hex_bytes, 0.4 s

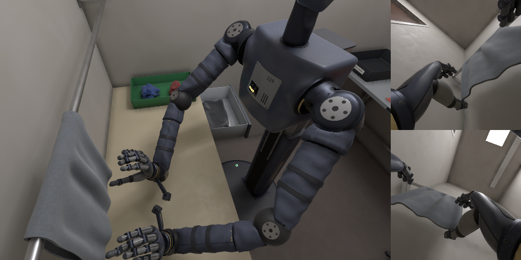R -214 523 275, -70 -48 -52, 51 -85 10, 83, tips 15 -2 125, 21 95 126, 4 96 125, -12 96 122, -28 97 106. L -175 525 94, -77 -51 -40, -51 85 -10, 83, tips 15 3 124, 21 -96 126, 4 -96 125, -13 -96 122, -28 -97 106. Base. Camera 1636, 0 76 65, 100 0 0

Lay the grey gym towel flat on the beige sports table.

78675E9327C37FE7FC23E80080080080080080080080080080080080080080080084E8A693D8407FE7DD21E800800800800800800800800800800800800800800800800800800
